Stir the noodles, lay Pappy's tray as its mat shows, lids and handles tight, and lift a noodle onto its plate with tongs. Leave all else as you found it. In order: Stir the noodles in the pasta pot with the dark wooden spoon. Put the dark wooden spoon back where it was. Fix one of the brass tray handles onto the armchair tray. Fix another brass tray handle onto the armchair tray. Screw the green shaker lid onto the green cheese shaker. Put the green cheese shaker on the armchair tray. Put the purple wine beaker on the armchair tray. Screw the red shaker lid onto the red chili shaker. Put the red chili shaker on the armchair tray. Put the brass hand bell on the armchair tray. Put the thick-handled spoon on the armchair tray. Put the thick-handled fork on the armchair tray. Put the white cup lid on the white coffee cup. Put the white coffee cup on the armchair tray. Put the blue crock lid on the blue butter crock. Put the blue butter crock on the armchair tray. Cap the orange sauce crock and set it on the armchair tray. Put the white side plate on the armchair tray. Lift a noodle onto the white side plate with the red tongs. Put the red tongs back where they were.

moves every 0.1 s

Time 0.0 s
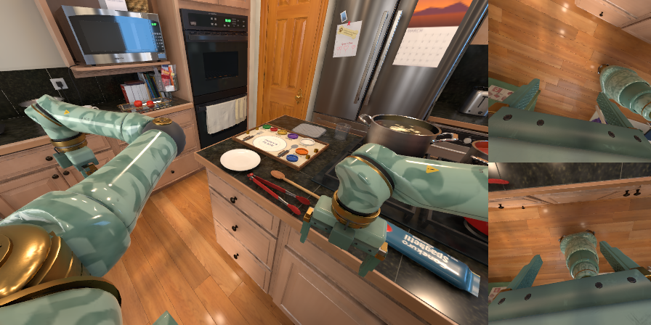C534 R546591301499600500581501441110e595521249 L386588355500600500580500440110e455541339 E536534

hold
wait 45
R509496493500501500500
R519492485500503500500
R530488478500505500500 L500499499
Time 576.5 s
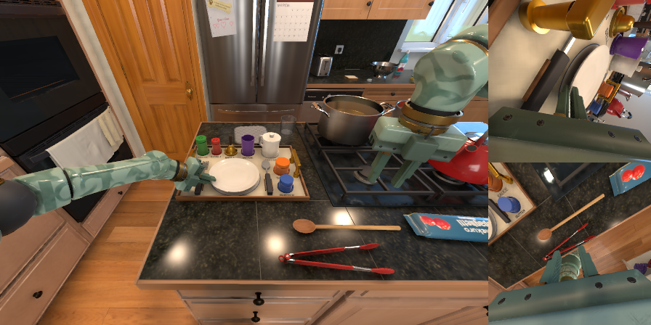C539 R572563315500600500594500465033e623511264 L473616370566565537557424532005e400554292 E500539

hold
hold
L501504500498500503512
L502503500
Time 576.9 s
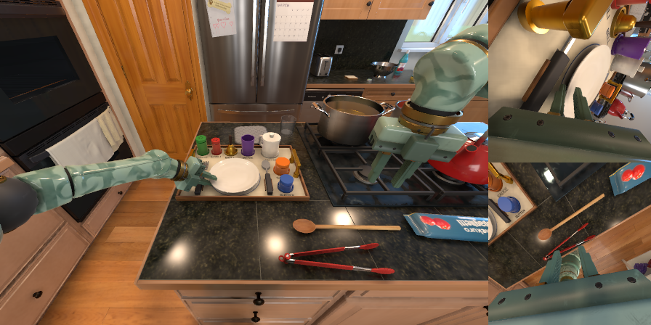C539 R572563315500600500594500465033e624511264 L473616370565567536559425532016e401553292 E500539

L502503500
L502502501
L503501501
L503500501
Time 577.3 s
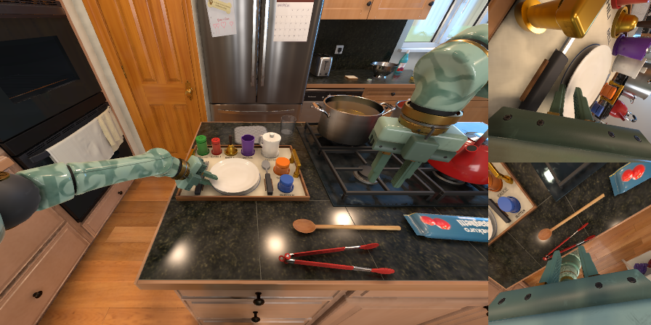C539 R572563315500600500594500465033e624511264 L474616370564568535560427533017e402552293 E500539

hold
hold
L496494497
L491489494
L487485492
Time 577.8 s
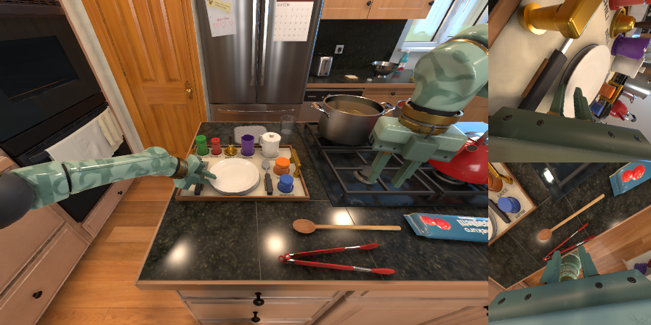C539 R572563315500600500594500465033e623511264 L472614369564568535560427533017e399550292 E500539

L485484490
L483481485499502504500
L482479479497505508500
L479473472496508512500
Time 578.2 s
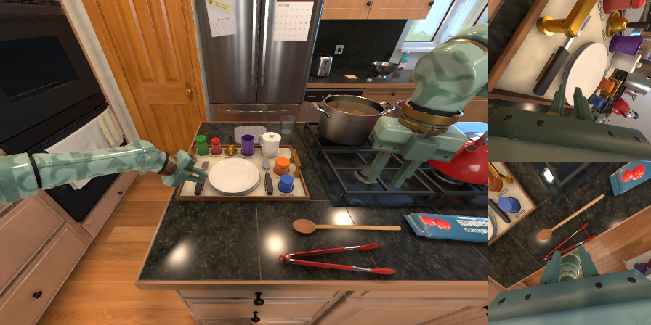C539 R572563315500600500594500465033e624511264 L465606363561572533565431532017e392543288 E500539

L475470466496509514500
L473468463495510516500
L472467462495510516500e485462482
Re500500500 L472467462495510516500e487465481
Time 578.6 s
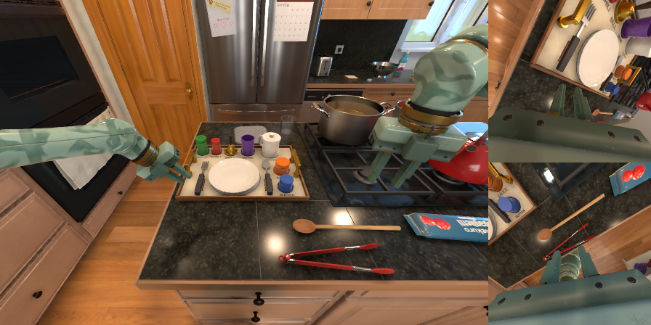C539 R572563315500600500594500465033e624511264 L456595351550584523580446526017e385528281 E500539

L473467462495510517500
L472467462494510517500
L472466464494510517500
L471466463494510516500
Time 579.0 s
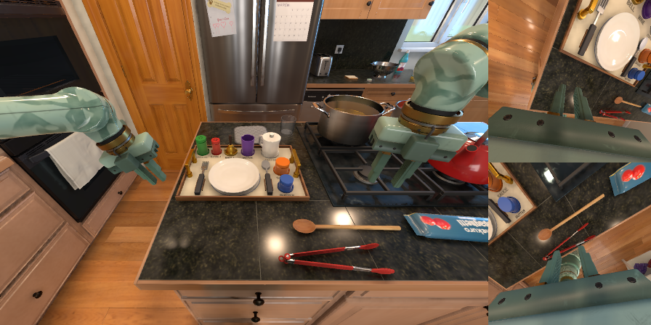C539 R572563315500600500594500465033e624511264 L442580334528595511594470516017e380516273 E500539

L471466463495511516500
L472467465495510516500
L476470469495509515500
L481477476496507512500
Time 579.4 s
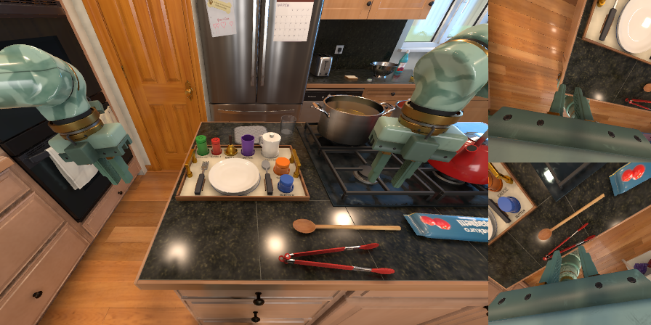C539 R572563315500600500594500465033e624511264 L432568321510599504599490506017e377509265 E500539

L487484483497505508500
L493492491
L497497497
L499499499499500501500
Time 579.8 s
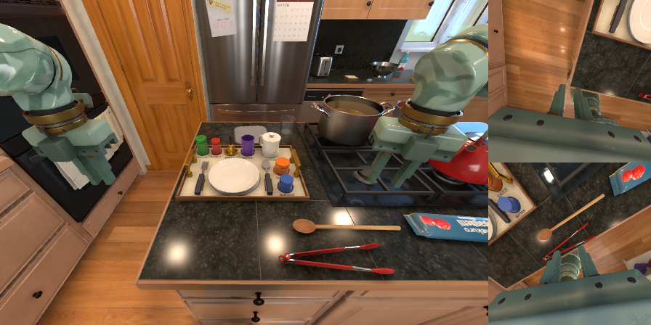C539 R572563315500600500594500465033e624511264 L427563316501600501600499500017e377506262 E500539

L500499500
hold
hold
hold
B500497501
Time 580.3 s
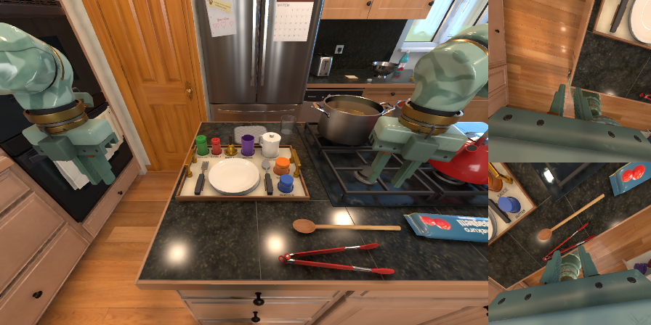C539 R572563315500600500594500465033e624511264 L427562316500600500600500500017e377506262 E500539

B499490504
B499479508
L503499499 B498469512
B498460516
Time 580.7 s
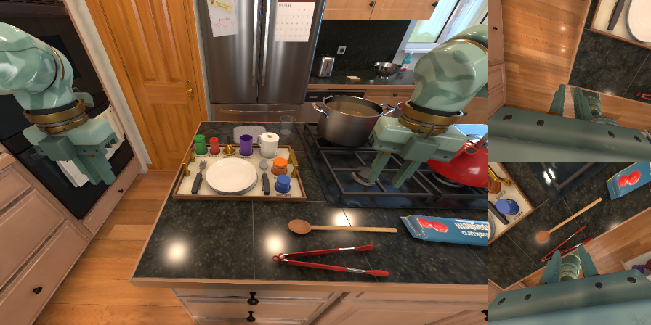C539 R572562315500600500594500465033e624511264 L427563316500600500600500500017e378506262 E500539

B497454518
B497450519
B497450519
B498453519
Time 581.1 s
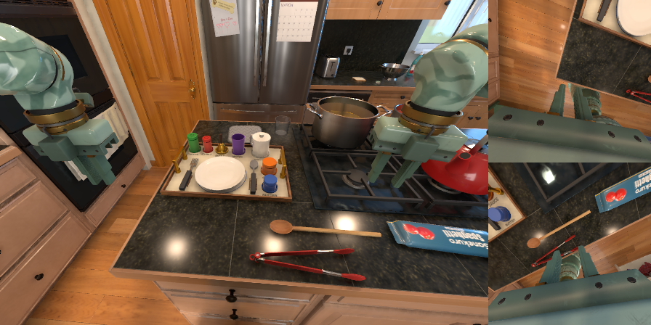C539 R572563315500600500594500465033e623511264 L427563316500600500600500500017e377506262 E500539

B498458517
B498466514
B498475510
B499486505
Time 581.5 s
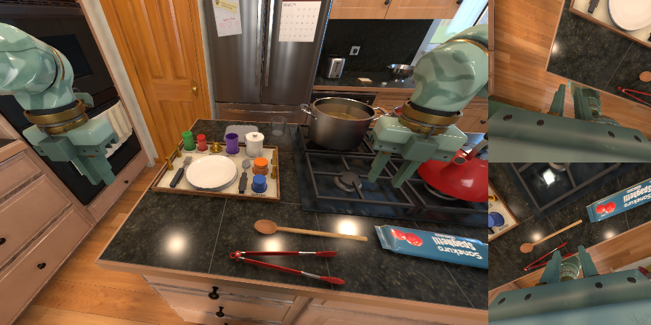C539 R572563315500600500594500465033e623511264 L427562316500600500600500500017e376506262 E500539

B499493502
B499491504
B497482508
B495471512
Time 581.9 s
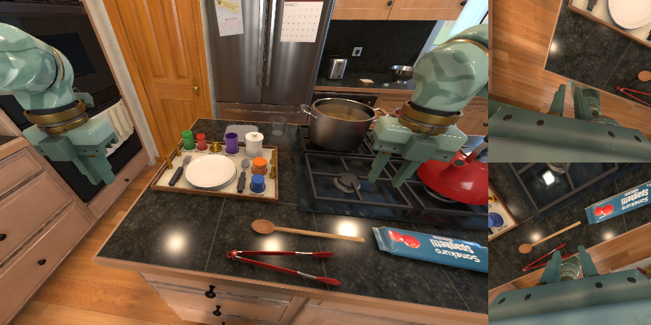C539 R572562315500600500594500465033e625511264 L427563316500600500600500500017e379506262 E500539

B493463514
B492457517
B492454519
B492453520
